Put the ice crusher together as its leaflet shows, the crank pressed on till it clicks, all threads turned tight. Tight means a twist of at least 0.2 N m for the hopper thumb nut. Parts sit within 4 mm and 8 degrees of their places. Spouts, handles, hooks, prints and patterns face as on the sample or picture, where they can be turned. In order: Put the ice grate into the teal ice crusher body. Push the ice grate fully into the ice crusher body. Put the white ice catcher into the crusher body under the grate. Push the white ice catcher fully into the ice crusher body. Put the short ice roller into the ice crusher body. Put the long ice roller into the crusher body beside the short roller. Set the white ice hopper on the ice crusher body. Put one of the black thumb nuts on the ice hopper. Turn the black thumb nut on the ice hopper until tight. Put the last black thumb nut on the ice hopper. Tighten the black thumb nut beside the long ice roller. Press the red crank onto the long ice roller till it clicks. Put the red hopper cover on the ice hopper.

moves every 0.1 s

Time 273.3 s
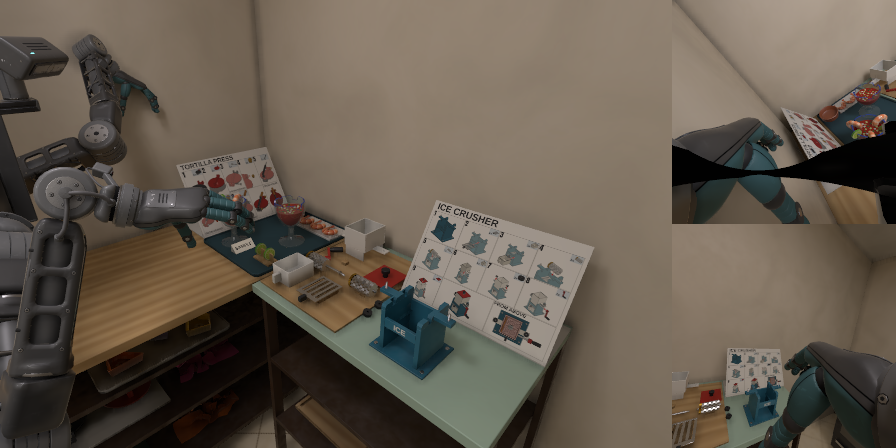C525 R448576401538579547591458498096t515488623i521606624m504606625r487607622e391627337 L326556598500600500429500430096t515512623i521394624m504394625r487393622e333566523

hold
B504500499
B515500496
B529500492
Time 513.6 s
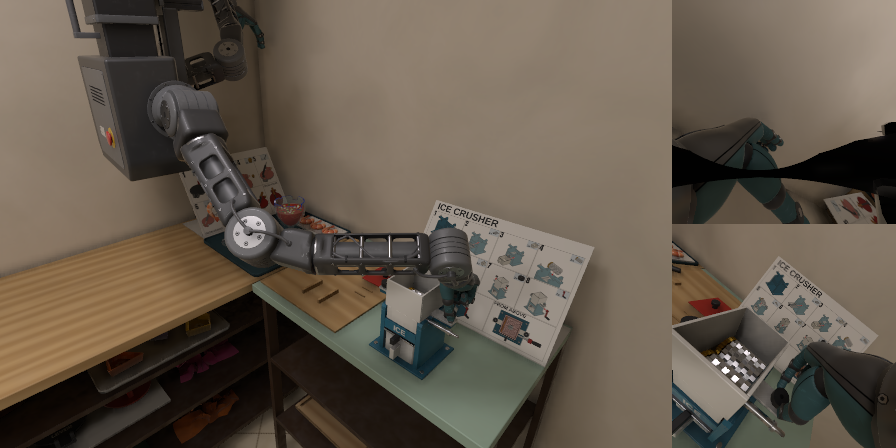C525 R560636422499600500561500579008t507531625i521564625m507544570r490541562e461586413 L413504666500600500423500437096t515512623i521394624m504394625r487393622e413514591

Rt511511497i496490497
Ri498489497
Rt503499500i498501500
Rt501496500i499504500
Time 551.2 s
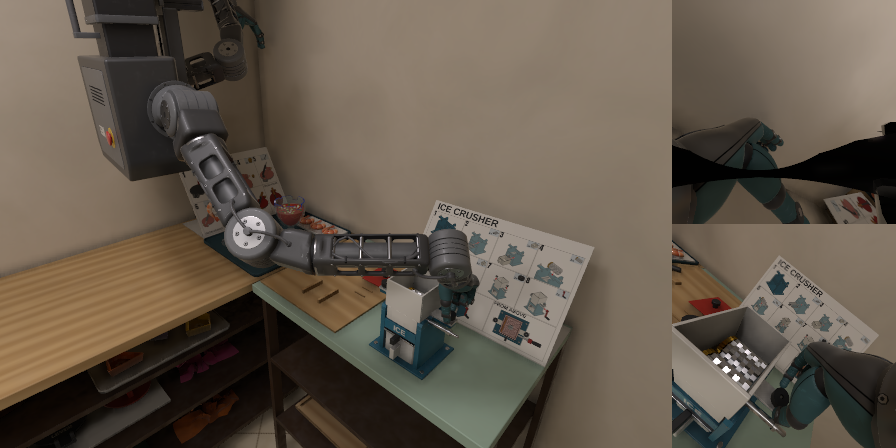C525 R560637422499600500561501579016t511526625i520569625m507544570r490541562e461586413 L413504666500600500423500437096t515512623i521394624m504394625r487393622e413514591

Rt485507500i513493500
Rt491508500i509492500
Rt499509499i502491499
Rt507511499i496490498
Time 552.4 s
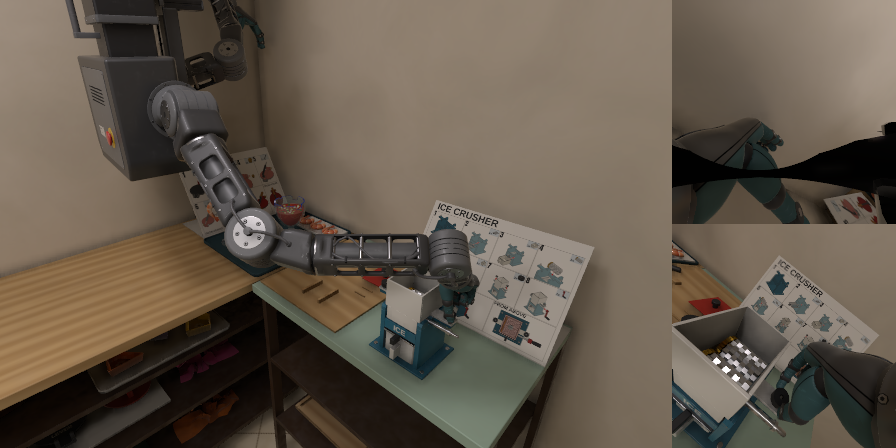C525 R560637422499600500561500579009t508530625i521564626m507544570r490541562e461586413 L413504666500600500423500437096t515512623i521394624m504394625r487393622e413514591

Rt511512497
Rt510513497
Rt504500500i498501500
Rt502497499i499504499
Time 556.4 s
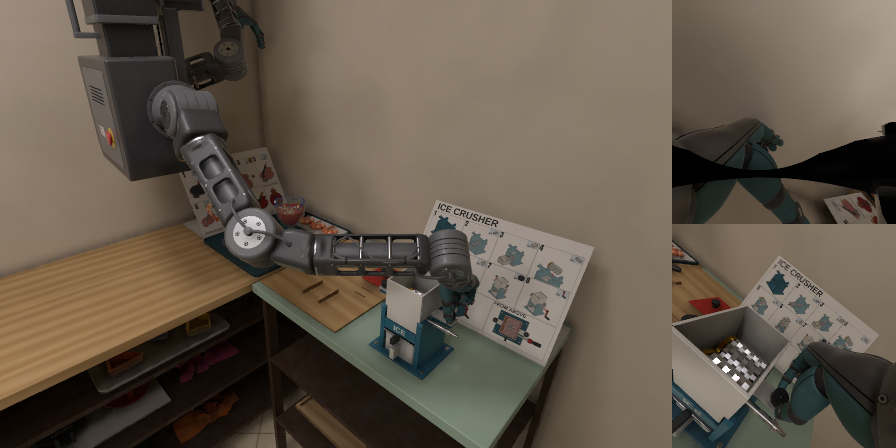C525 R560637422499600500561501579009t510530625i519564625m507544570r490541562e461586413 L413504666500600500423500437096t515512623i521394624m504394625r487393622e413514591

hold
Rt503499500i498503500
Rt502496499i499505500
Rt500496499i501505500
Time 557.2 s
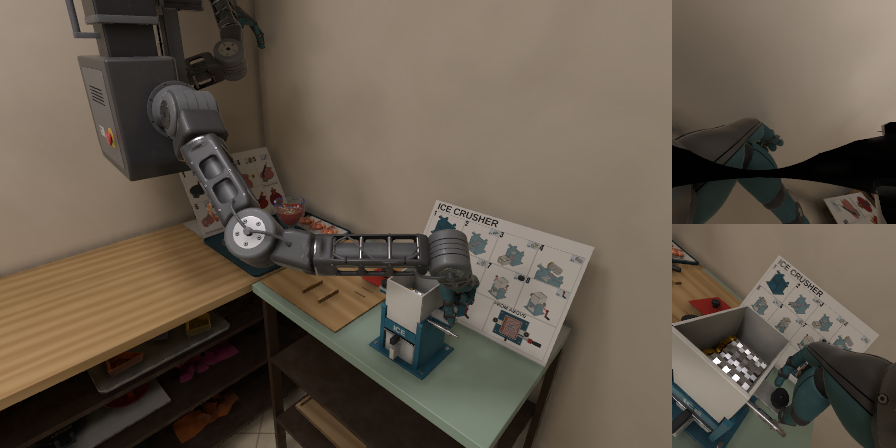C525 R560637422499600500561501579011t501529625i529565626m507544570r490541562e461586413 L413504666500600500423500437096t515512623i521394624m504394625r487393622e413514591

Rt498509500i503492499
Rt506511499i496490498
Rt509512499i493488497
Rt510507500i495492498
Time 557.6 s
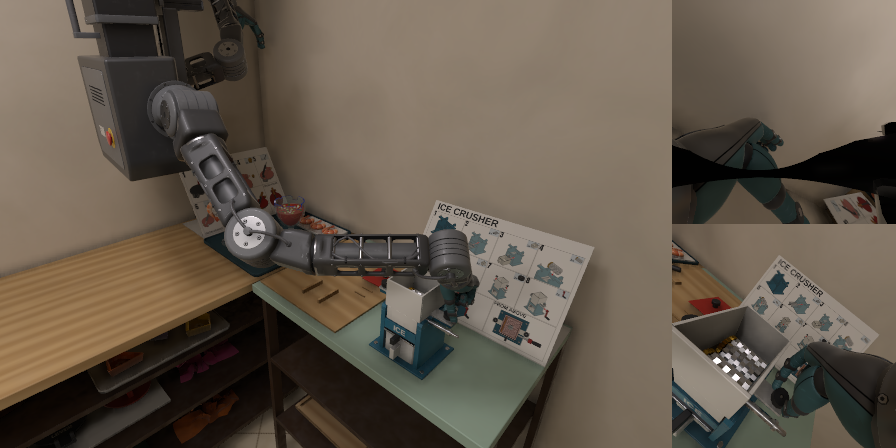C525 R560637422499600500561501579001t501536625i528559625m507544570r490541562e461586413 L413504666500600500423500437096t515512623i521394624m504394625r487393622e413514591

Rt510506499
Ri495493497
Rt511507498i494493497
Rt511507498i493493497
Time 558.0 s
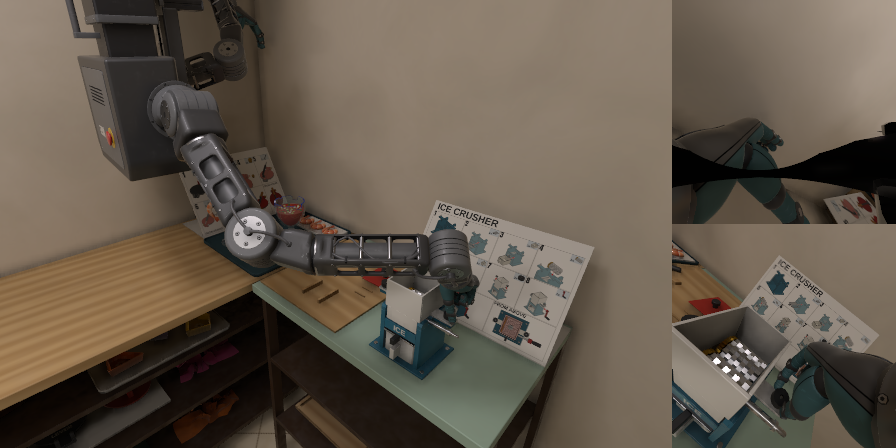C525 R560637422499600500561501579005t504532625i524561625m507544570r490541562e461586413 L413504666500600500423500437096t515512623i521394624m504394625r487393622e413514591

Rt512509497i494493496
Rt512510497i495492497
Rt511511497i495491497
Rt510512497
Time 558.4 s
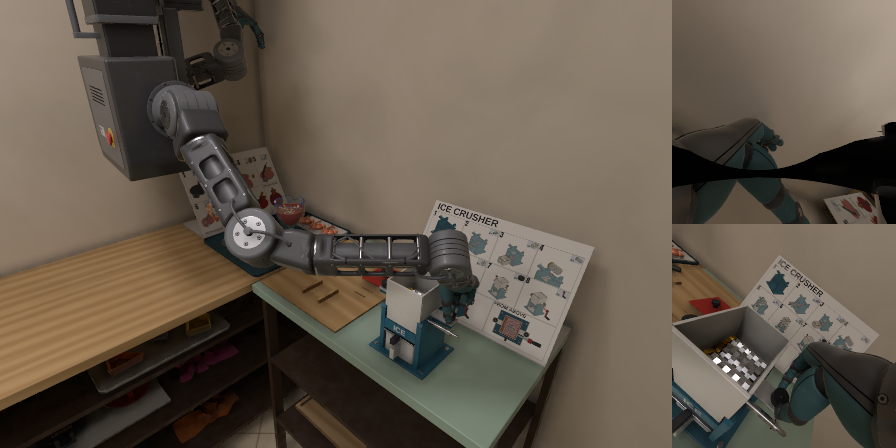C525 R560637422499600500561501579010t511529625i517565625m507544570r490541562e461586413 L413504666500600500423500437096t515512623i521394624m504394625r487393622e413514591

Rt505500500i497501500
Rt503497500i499504500
Rt502496499i500505499
Rt497498499i504503499
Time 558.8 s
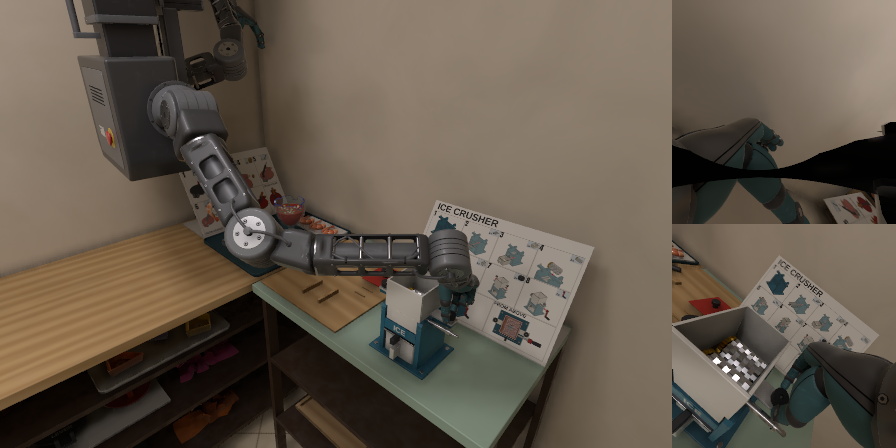C525 R560637422499600500561501579015t515526625i515569625m507544570r490541562e461586413 L413504666500600500423500437096t515512623i521394624m504394625r487393622e413514591

Rt490501500i510500500
Rt485505500i513495500
Rt486508500i512493500
Rt494509500i506492500
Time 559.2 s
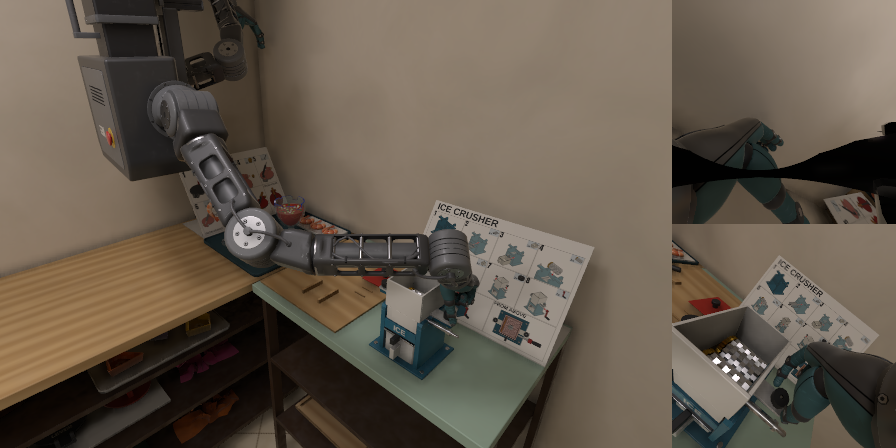C525 R560637422499600500561501579008t499530625i530564625m507544570r490541562e461586413 L413504666500600500423500437096t515512623i521394624m504394625r487393622e413514591

Rt503510499i499491499
Rt509512499i494489498
Rt511508500
Rt510507500i495492498
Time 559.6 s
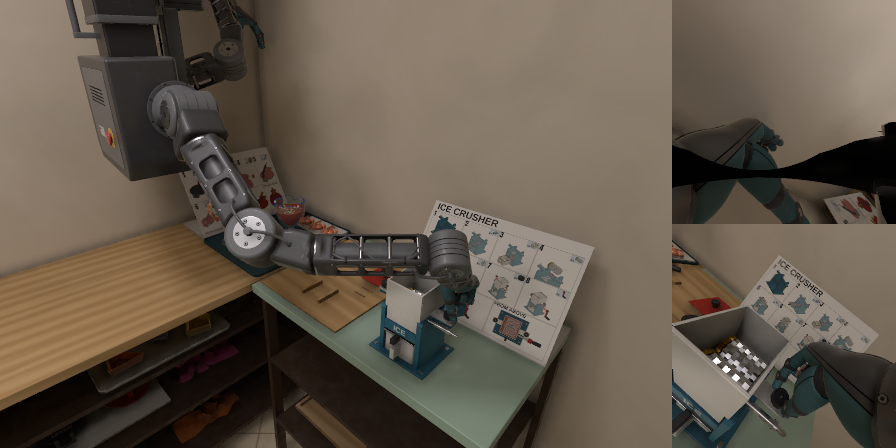C525 R560637422499600500561501579002t502535625i528559625m507544570r490541562e461586413 L413504666500600500423500437096t515512623i521394624m504394625r487393622e413514591

Rt510507499i495493497
Rt510507498
Rt511507498i494493497
Rt513508498i494493497
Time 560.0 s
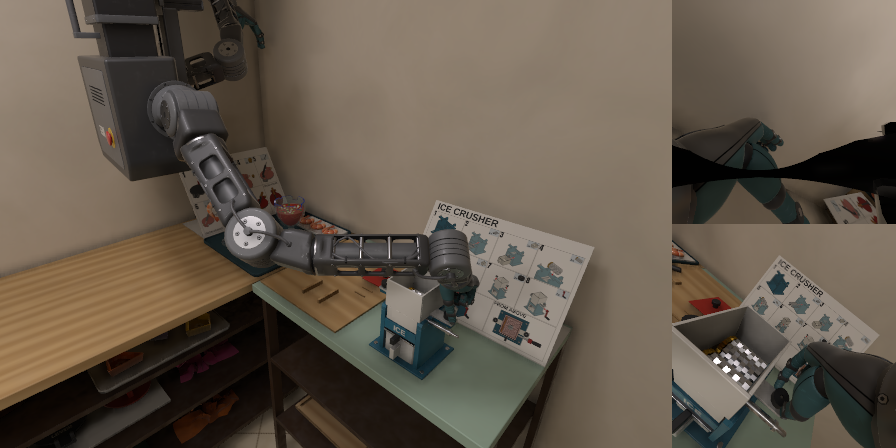C525 R560637422499600500561501579005t504532625i524561625m507544570r490541562e461586413 L413504666500600500423500437096t515512623i521394624m504394625r487393622e413514591

R500500500t513509497i493492496
Rt513510497i494492497
Rt512511497
Rt507500500i496501500
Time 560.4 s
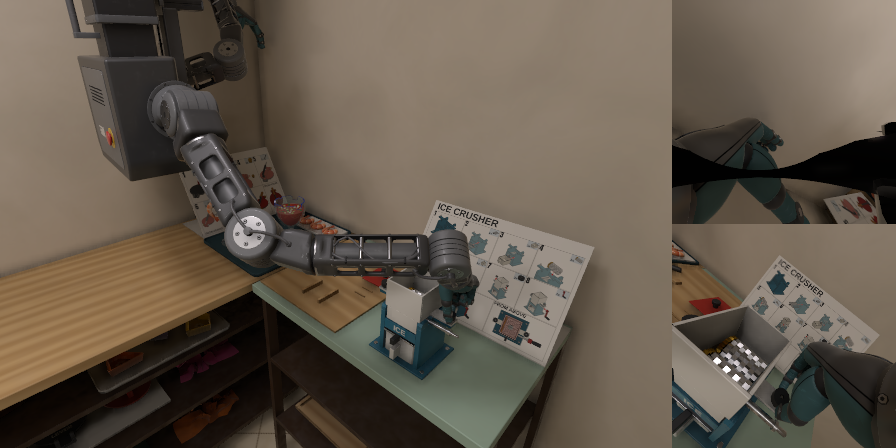C525 R560637422499600500561501579009t510530625i517564625m507544570r490541562e461586413 L413504666500600500423500437096t515512623i521394624m504394625r487393622e413514591

Rt505498500i498503500
Rt504496500i499505500
Rt500497500i502504500
Rt493499500i507502500
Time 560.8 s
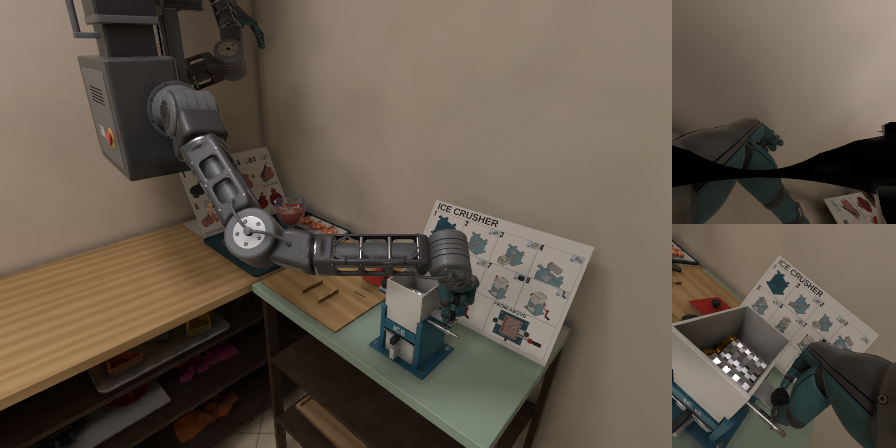C525 R560637422499600500561501579016t514526625i516569625m507544570r490541562e461586413 L413504666500600500423500437096t515512623i521394624m504394625r487393622e413514591

Rt487503500i512497500
Rt486507500i514493500
Rt491508500i509492500
Rt499510499i501491499
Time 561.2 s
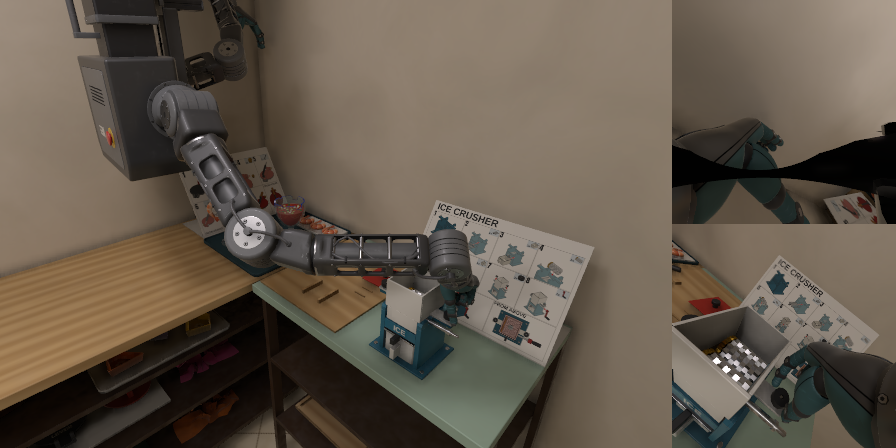C525 R560637422499600500561501579006t499532625i531562625m507544570r490541562e461586413 L413504666500600500423500437096t515512623i521394624m504394625r487393622e413514591

Rt506512499i495490498
Rt509512499i493489497
Rt510506500i495493498
Rt510506499
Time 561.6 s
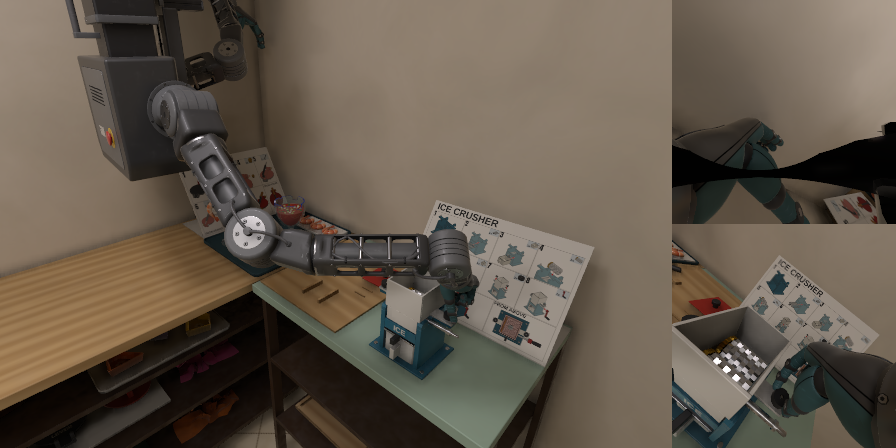C525 R560637422499600500561501579001t501536625i527559625m507544570r490541562e461586413 L413504666500600500423500437096t515512623i521394624m504394625r487393622e413514591

Rt511506499i496493497
Rt512506498i495494497
Rt513507498i494494497
Rt513507498i493493497
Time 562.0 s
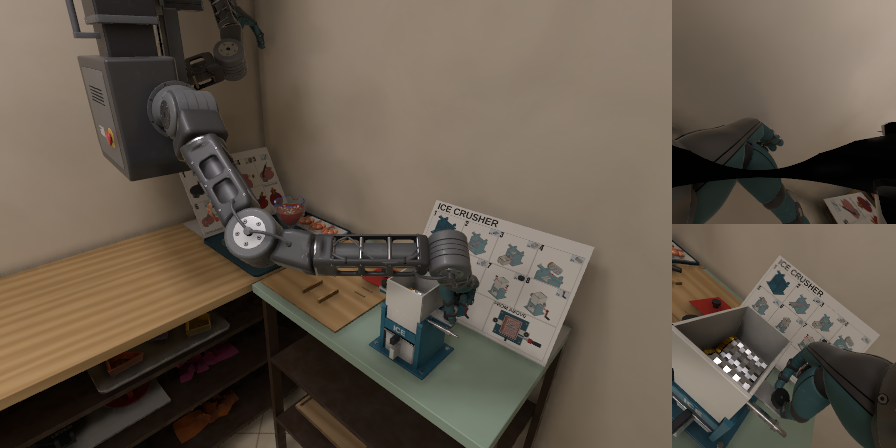C525 R560637422499600500561501580004t503534624i524561625m507544570r490541562e461586413 L413504666500600500423500437096t515512623i521394624m504394625r487393622e413514591

Rt514508498i494492497
Ri495492497
Rt513511497i496491497
Rt510509498i498493498
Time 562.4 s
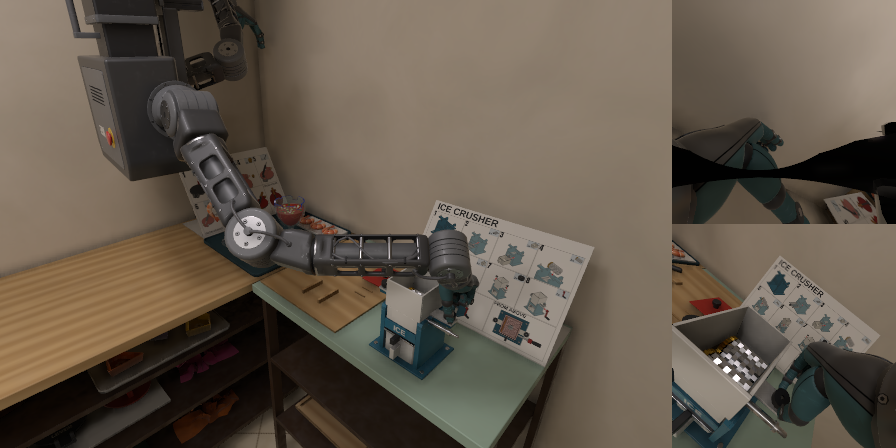C525 R560637423499600500560500580008t507530624i517563625m507544570r490541562e461586414 L413504666500600500423500437096t515512623i521394624m504394625r487393622e413514591

Rt509502499i498500499
Rt508496500i498506500
Rt507495500
hold
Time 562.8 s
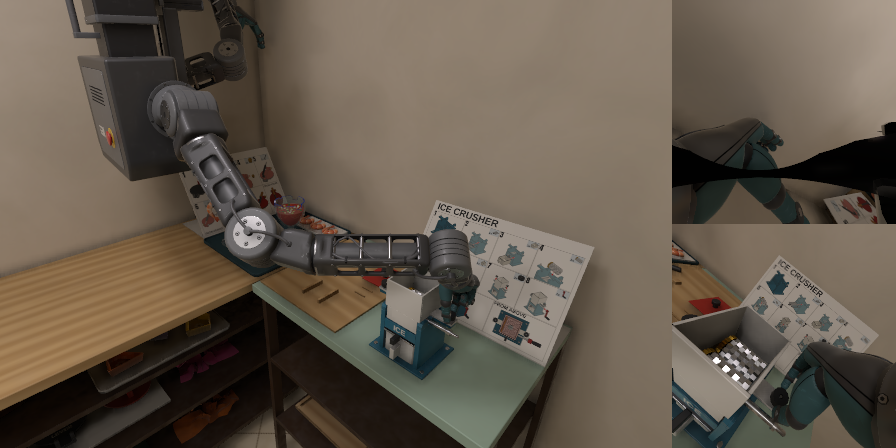C525 R560637422499600500561501579015t514526624i515569625m507544570r490541562e461586413 L413504666500600500423500437096t515512623i521394624m504394625r487393622e413514591

hold
Ri500501500
Ri500499500
Ri500499500m500500502r500500501
Rm499500502r500499504
Rm499500502
R500499500t500498500i500502500m499500502
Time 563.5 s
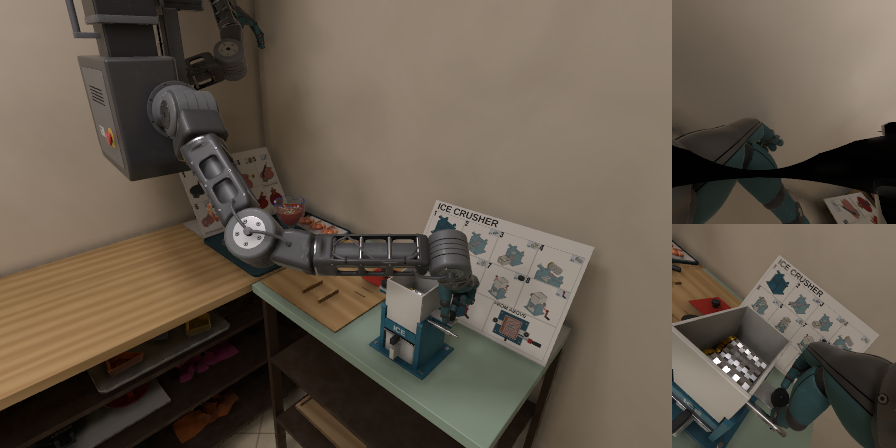C525 R560637422499600500561501579017t515525624i515569625m506543572r490540565e461586413 L413504666500600500423500437096t515512623i521394624m504394625r487393622e413514591

R500496500m500500502
R500492500m500500502
R500489500502501501500
R501488501503502502500
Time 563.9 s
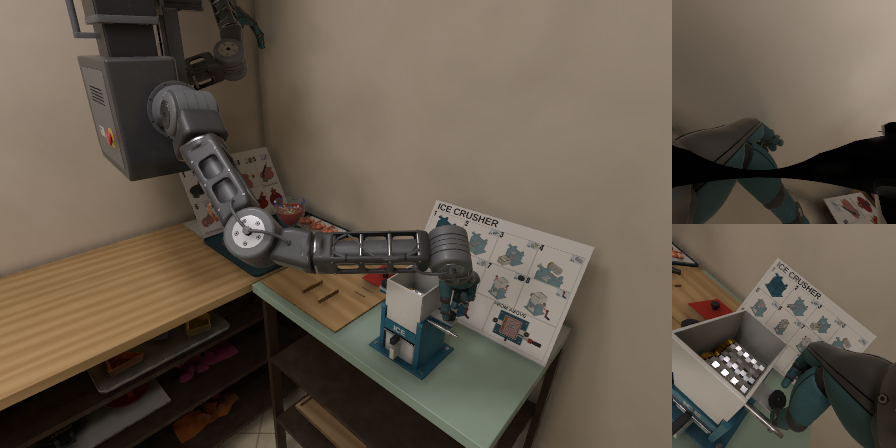C525 R560634422499600501561500579019t515523624i515571625m506543574r490540566e461585413 L413504666500600500423500437096t515512623i521394624m504394625r487393622e413514591

R501491501503502502500
R501496500502501502500
R500499500
hold
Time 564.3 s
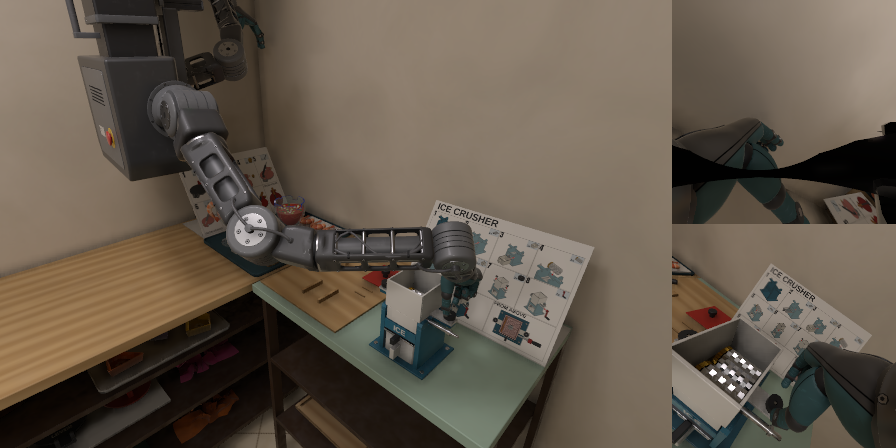C525 R560632423496600504563499578019t515523624i515571625m506543574r490540566e462584413 L413504666500600500423500437096t515512623i521394624m504394625r487393622e413514591

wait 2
Rt500499500i500501500
Rt500494501i501507501m500500507
Rt500483502i500519502m499505525
Rt500473500i503527500m498530545
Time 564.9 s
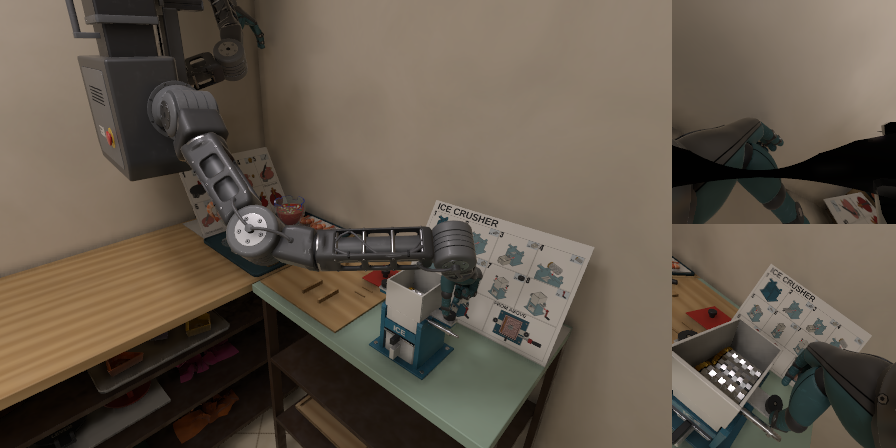C525 R560631423496600504563499578030t515516625i515579627m506543583r490540566e462584413 L413504666500600500423500437096t515512623i521394624m504394625r487393622e413514591

Rt501472498i506523498m499552542
Rt501480497i507516497m500550525
Ri506508498m503534506
Rt500497499i503504499m502518500
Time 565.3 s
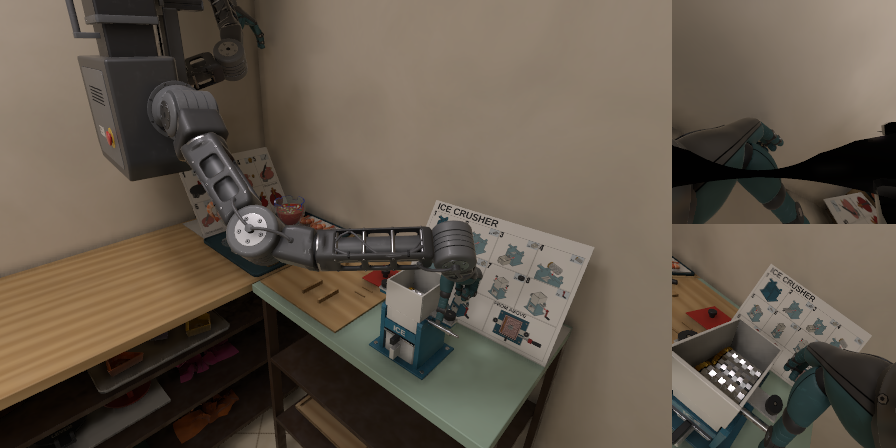C525 R560631423496600504563499578095t515489623i522604625m505594626r490540566e462584413 L413504666500600500423500437096t515512623i521394624m504394625r487393622e413514591

hold
Rt500508501i500488501m500490500
Rt500517501i500484501m500488500
Ri500486501m500488500
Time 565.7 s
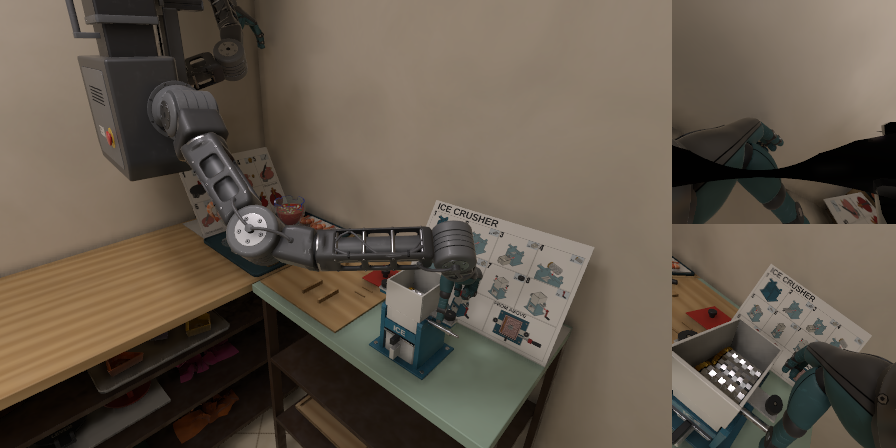C525 R560631423496600504563499578084t515496624i523595625m506596625r490540566e462584413 L413504666500600500423500437096t515512623i521394624m504394625r487393622e413514591

Rt500513500i500488500m500488500
Rt500514500i500488500m500488500
Rt500515500i500489500m500488500
Rt500512500i500489500m500488500
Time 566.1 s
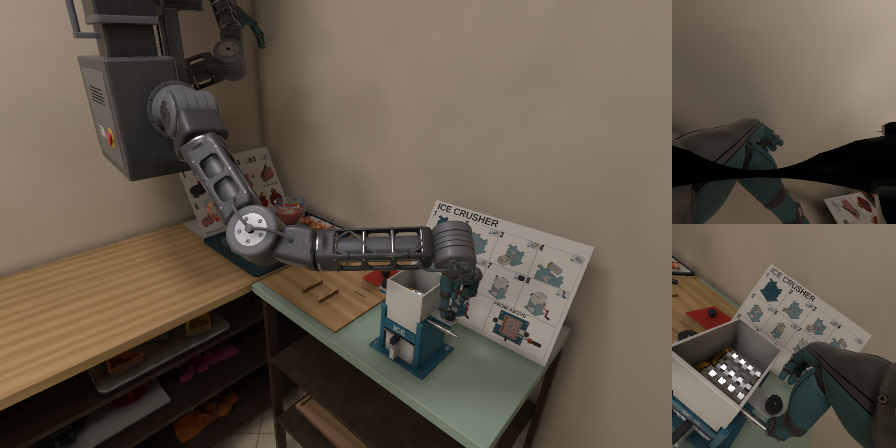C525 R560631423496600504563499578052t515514624i523580625m506582625r490540566e462584413 L413504666500600500423500437096t515512623i521394624m504394625r487393622e413514591

Rt500502500i500499500m500498500
Ri500498500m500498500
Rt500498500i500499500m500499500
Rt500505499i500495499m500495499r500500499
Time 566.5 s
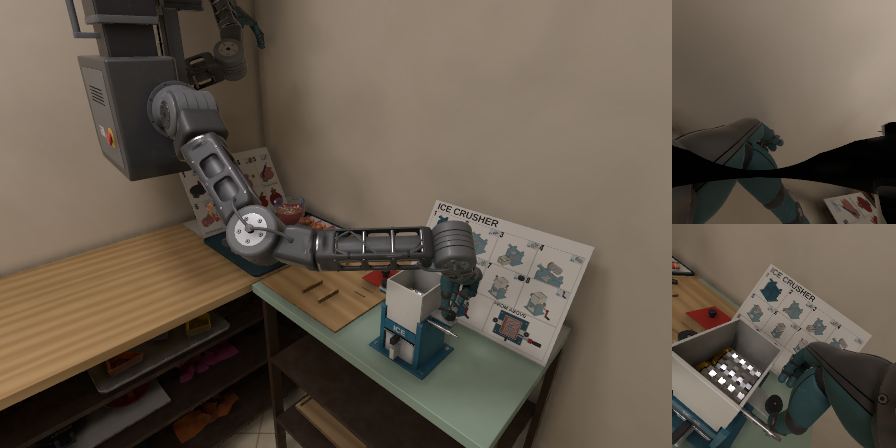C525 R560631423496600504563499578045t515516624i523576626m506577625r490540566e462584413 L413504666500600500423500437096t515512623i521394624m504394625r487393622e413514591

Rt500504500i500497500m500496500r500500501
Rt500505500i500498500m500498500r500500499
Rt500499500r500500501
Rt499500500
hold
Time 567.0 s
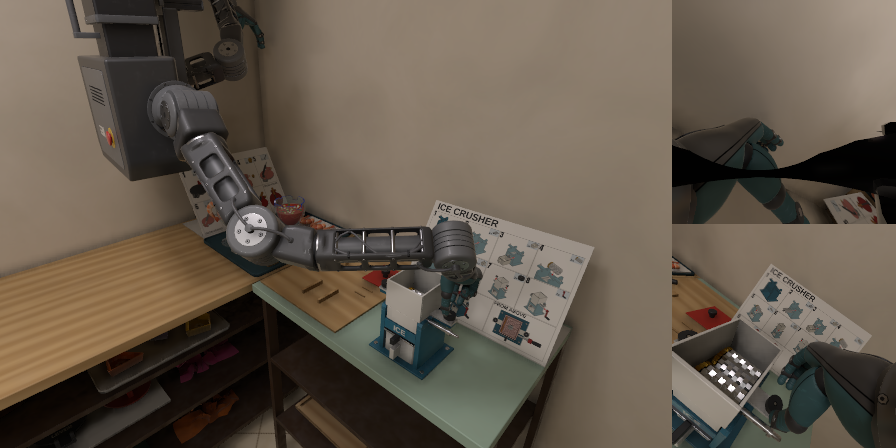C525 R560631423496600504563499578037t515520624i523572625m506573625r490540566e462584413 L413504666500600500423500437096t515512623i521394624m504394625r487393622e413514591

Ri500501500
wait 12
R500501500500498500500
R500502500500494500500
R500503500501489500500
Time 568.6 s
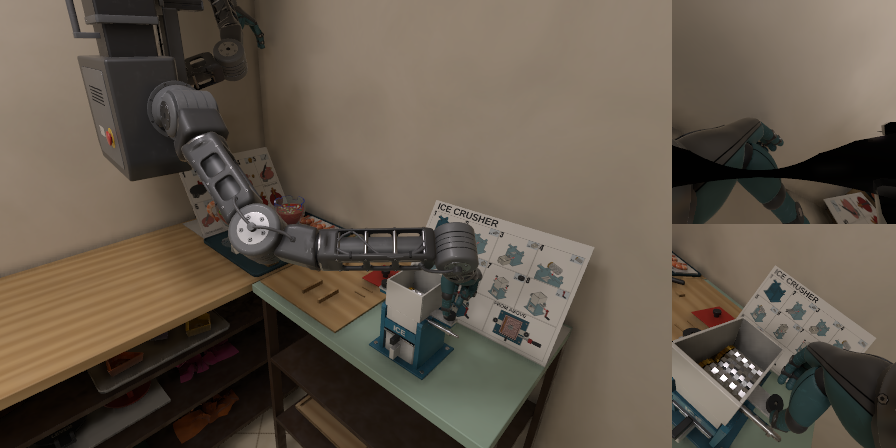C525 R560632423496600504558499581038t515521624i523573625m506573625r490540566e463584413 L413504666500600500423500437096t515512623i521394624m504394625r487393622e413514591

R500504500501486500500
R500506500500484500500
R500506500500483500500
R500505500500485500500
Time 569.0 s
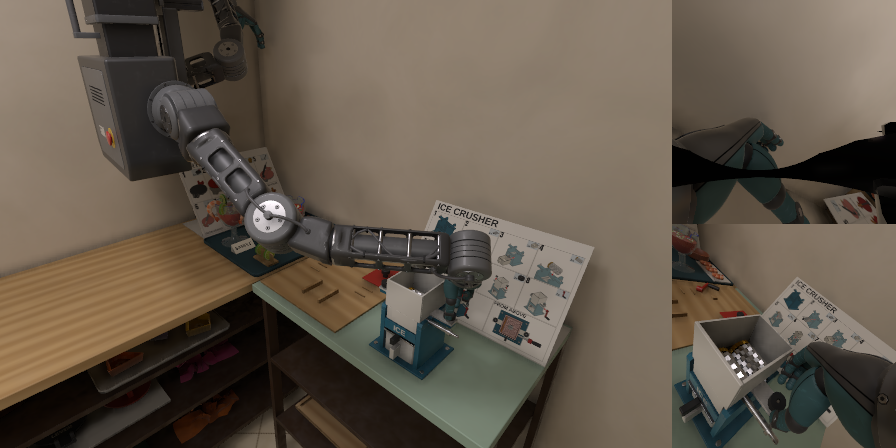C525 R560634423495600504538498593038t515521624i523573625m506573625r490540566e470579416 L413504666500600500423500437096t515512623i521394624m504394625r487393622e413514591

R500504500500489500500
R499507500500493500500
R500507500
R500505500
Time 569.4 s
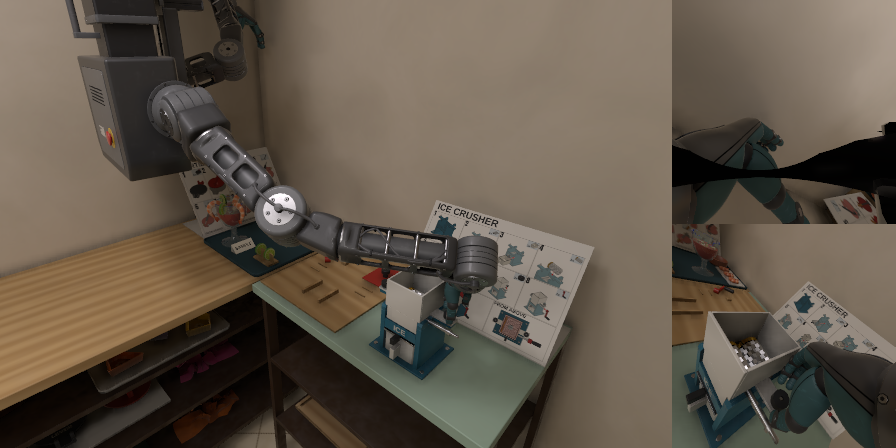C525 R560637423495600504529498596038t515521624i523573625m506573625r490540566e475577419 L413504666500600500423500437096t515512623i521394624m504394625r487393622e413514591

hold
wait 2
Rt500504500i500495500m500495500
hold
Rt500504500i500495500m500495500
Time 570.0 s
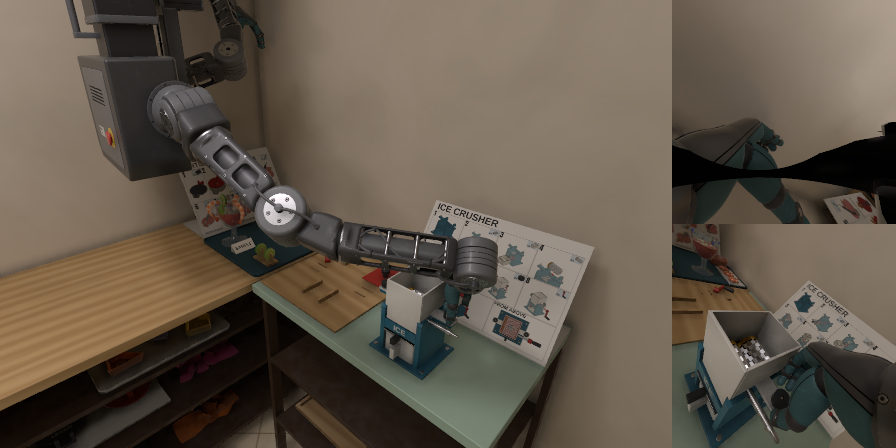C525 R560637423495600503530498596031t515523624i523570625m506570625r490540566e475577419 L413504666500600500423500437096t515512623i521394624m504394625r487393622e413514591

Rt500503500i500495500m500495500
Rt500503500i500495500m500495500
Rt500503500i500495500m500495500
Rt500501500i500495500m500495500
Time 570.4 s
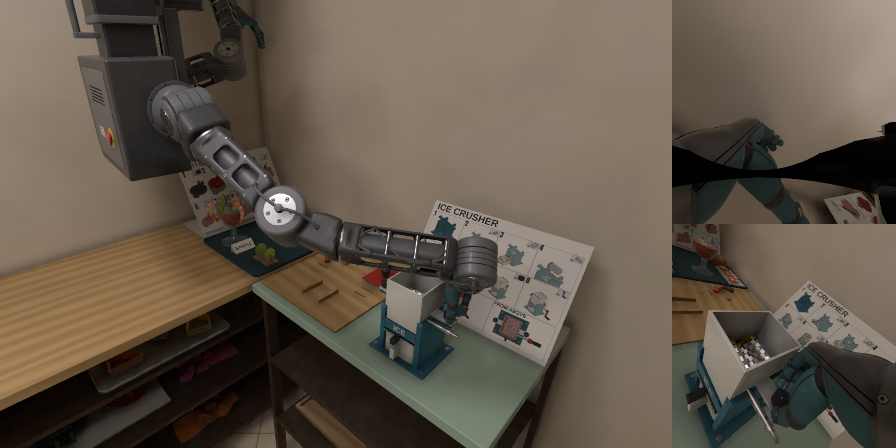C525 R560637423495600503530498596023t515526624i523564625m506564625r490540566e475577419 L413504666500600500423500437096t515512623i521394624m504394625r487393622e413514591

Rt500499500i500495500m500495500
Rt500502500i500499500m500499500
Rt501515496i499494498m500495497r500500498
Rt503527491i498489495m499490494r500500497
Rt503531488i498486494m499486493
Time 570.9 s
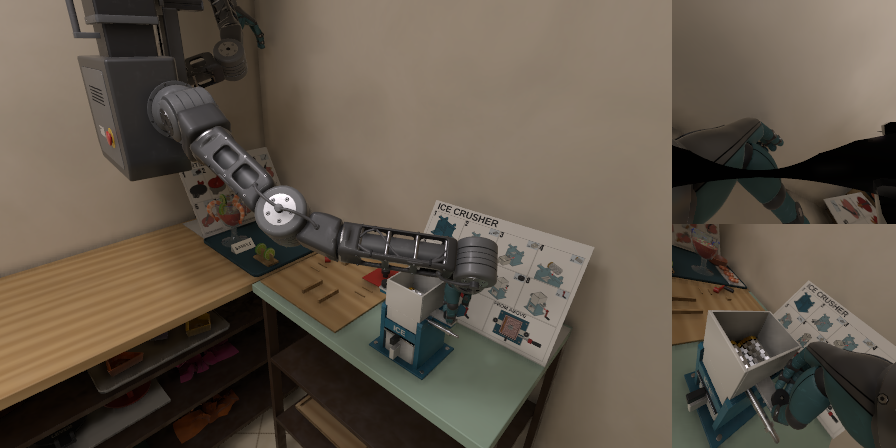C525 R560637423495600503530498596018t515528624i524561625m506562625r490540565e475577419 L413504666500600500423500437096t515512623i521394624m504394625r487393622e413514591

Rr500500497
Rt504529489i497485495m500486494r500500497
hold
Rr500500497
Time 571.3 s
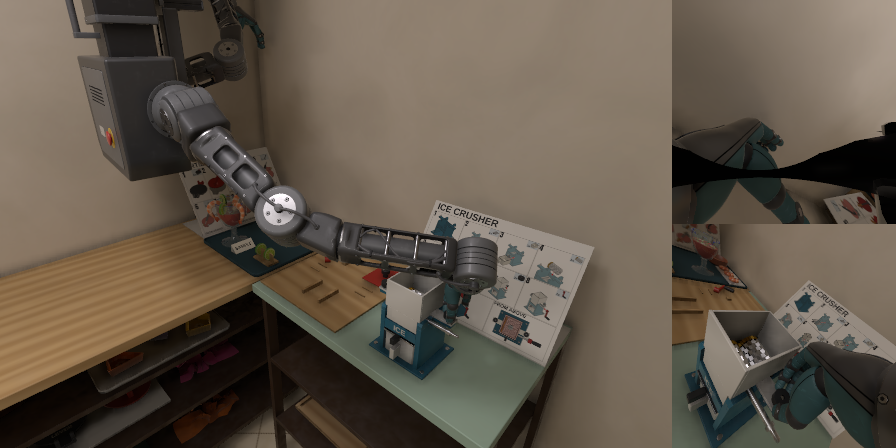C525 R560637423495600503530498596017t514529624i524561625m506561625r490540561e475577419 L413504666500600500423500437096t515512623i521394624m504394625r487393622e413514591

hold
R500499500500501500500r500501497
R500499500499505499500
R501499500499510499500
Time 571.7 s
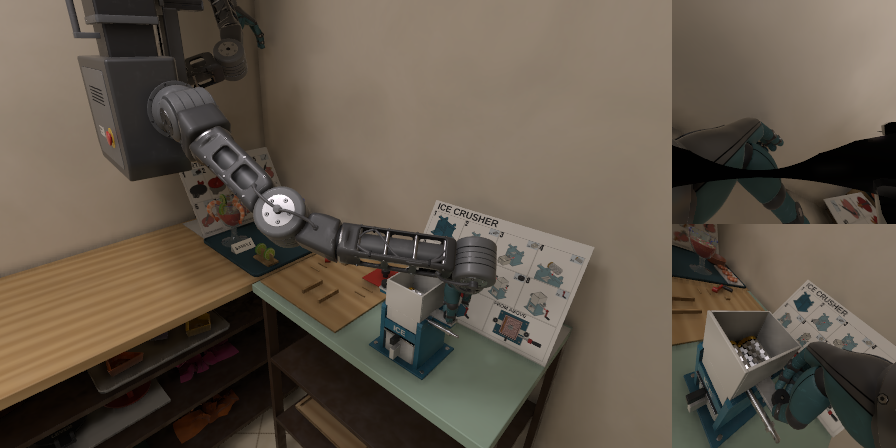C525 R560637423495600503532499595017t514529624i523561625m506561625r490541558e473578418 L413504666500600500423500437096t515512623i521394624m504394625r487393622e413514591

R501499500500512500500i498485494r500501498
R501499500500512500500
R501499500500512500500
R501499500500512500500t507530488r500501499
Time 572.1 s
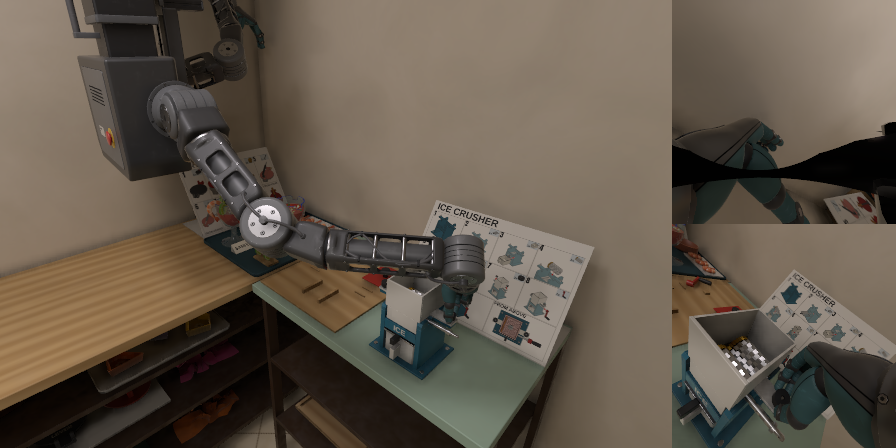C525 R560637423496600503548499588017t511529624i525560625m506561625r490542556e467582415 L413504666500600500423500437096t515512623i521394624m504394625r487393622e413514591

R501499500500512500500
R501499500500513499500t510530489
R501499500500513499500
R501499500500512500500
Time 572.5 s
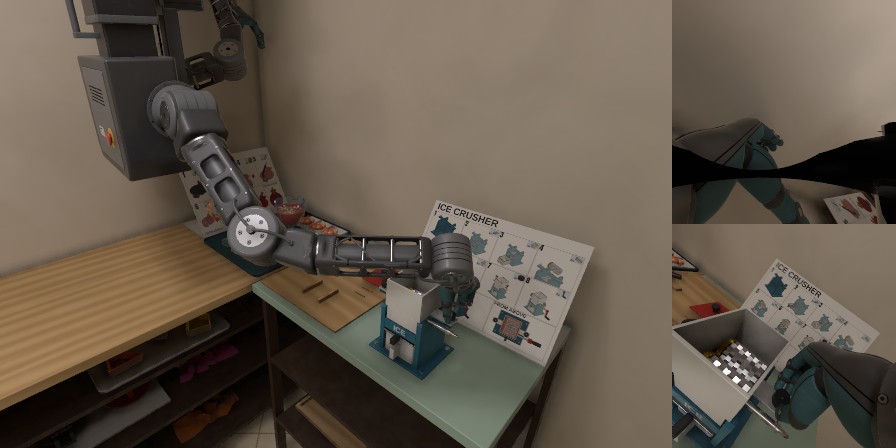C525 R560637423497600504563499578016t510529623i525560625m507562625r490543556e462585414 L413504666500600500423500437096t515512623i521394624m504394625r487393622e413514591

R502499500500512500500t513530489m499485493
R502499500500512500500
R501499500500509500500
R501499500500506500500t514530488
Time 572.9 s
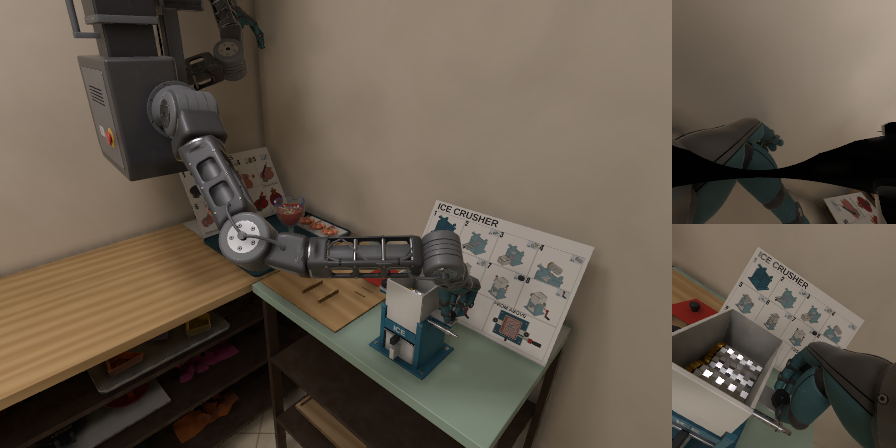C525 R560637423497600504574499568016t510529624i525559625m507561625r490543556e458588413 L413504666500600500423500437096t515512623i521394624m504394625r487393622e413514591

R501499500500504500500
R501499500500504500500t516530488
R501499500500505500500
R501499500500506500500
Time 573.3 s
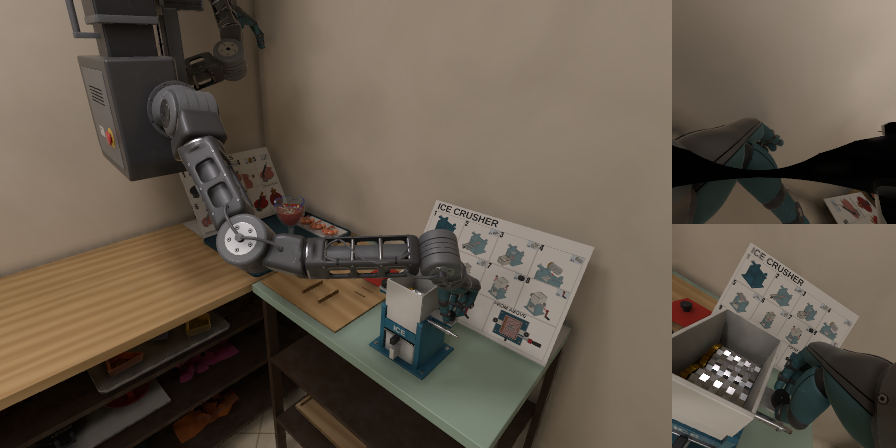C525 R560637422497600504577499563017t511529624i525559625m507561625r490543556e457589413 L413504666500600500423500437096t515512623i521394624m504394625r487393622e413514591

R500499501500509500500
R500499501500510500500t516531487i496486494
R500499500500509500500
R501499500500506500500
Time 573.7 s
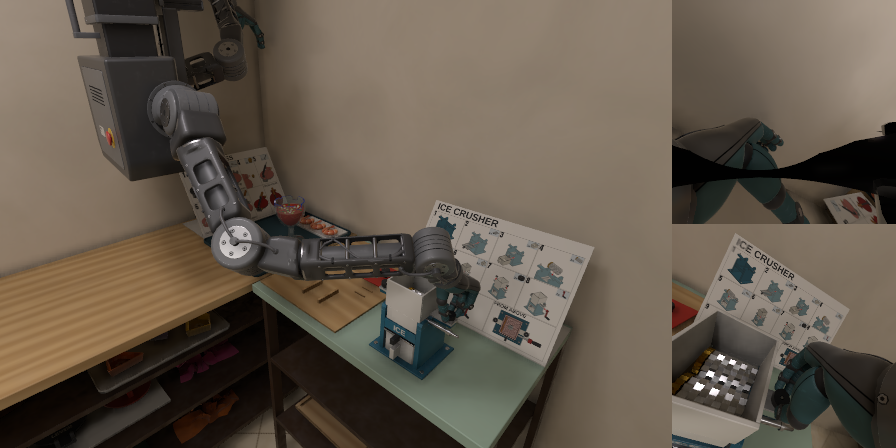C525 R560637422498600504583499555017t511529624i524560625m507561625r490543556e454590413 L413504666500600500423500437096t515512623i521394624m504394625r487393622e413514591

R501499501500505499500t517531487m498484492
R501499501500505500500
R500499501500505500500t518532486
R500499500500506500500
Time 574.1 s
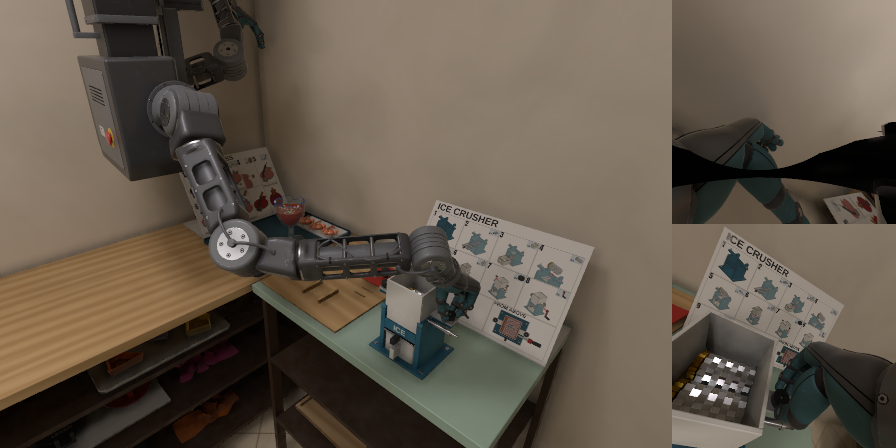C525 R560637422498600504587499549017t511529624i523560625m507561625r490543556e453591413 L413504666500600500423500437096t515512623i521394624m504394625r487393622e413514591

R500499501500509500500
R501499501500510500500e494502498
R500499501500509500500
R500499501500507500500
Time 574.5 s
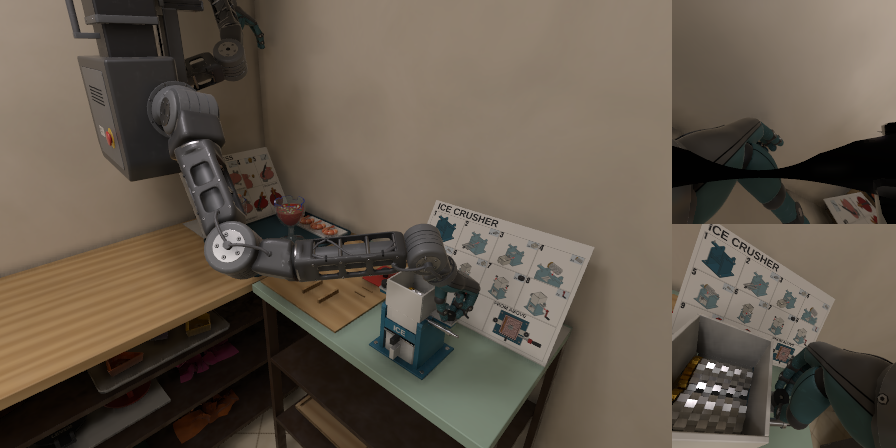C525 R560637422499600504592499539017t512529624i524560625m507561625r490543556e451592413 L413504666500600500423500437096t515512623i521394624m504394625r487393622e413514591

R500499501500505500500
R501499501500505500500
R501499501501505500500
R500500500500500500500
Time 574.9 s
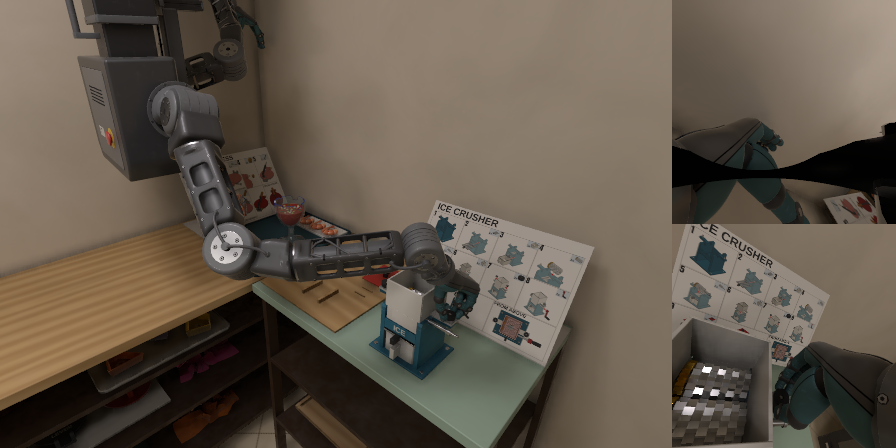C525 R560637422499600504594499534017t512529624i524560625m507561625r490543556e450593413 L413504666500600500423500437096t515512623i521394624m504394625r487393622e413514591

hold
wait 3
Rt516529488m498486493
Rt508513497i499493498m499494498
Rt500499500i500501500m501500500
